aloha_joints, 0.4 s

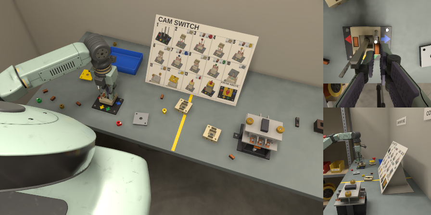R joints -72 107 78 118 72 90 -38, 644 66 87, 5 -1 -100, -18 -98 0, 10. Torso joints 579. Base. Camera 24 -224 885, 59 7 -80, 16 -99 2
[-1.249, 1.861, 1.369, 2.054, 1.251, 1.567, -0.663, 0.08, 0.579, 0.000, 0.000, 0.000]

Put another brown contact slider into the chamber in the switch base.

[-1.251, 1.840, 1.406, 2.070, 1.289, 1.540, -0.666, 0.07, 0.579, 0.000, 0.000, 0.000]
